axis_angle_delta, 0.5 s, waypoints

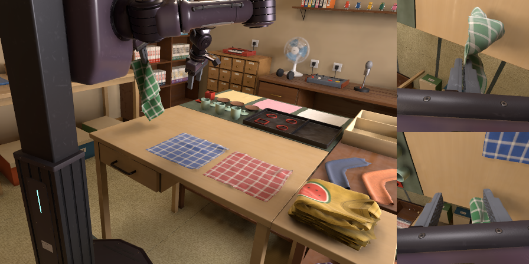R 495 -179 1042, 35 24 -91, -94 9 -34, 60. L 495 73 1103, 37 1 -93, -92 9 -37, 2. Base. Camera -624 -687 1332, 85 36 -39, 41 -91 6

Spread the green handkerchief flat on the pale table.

right position: 0.1 0.0 0.0
left position: 0.1 0.0 -0.1; rotation: 0.15 0.98 0.13 0.1; gripper: 0.0
base: -12.1 7.2 -6.7
